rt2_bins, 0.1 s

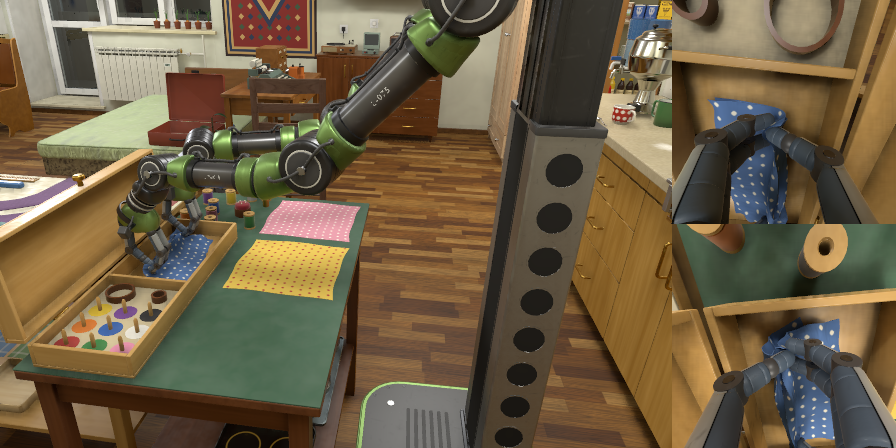R 719 -94 805, 0 0 -100, -100 1 0, 0, tips 0 2 139, 12 10 145, -12 11 145. L 727 90 804, -1 0 -100, 100 -1 -1, 0, tips 0 -10 139, 12 -18 145, -12 -19 145. Base. Camera 177 1028 1371, 11 -90 -42, -99 -13 1

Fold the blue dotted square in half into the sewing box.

0 130 128 126 128 128 128 255 128 128 128 128 128 128 128 128 128 130 128 126 128 128 128 255 128 128 128 128 128 128 128 128 128 128 128 128
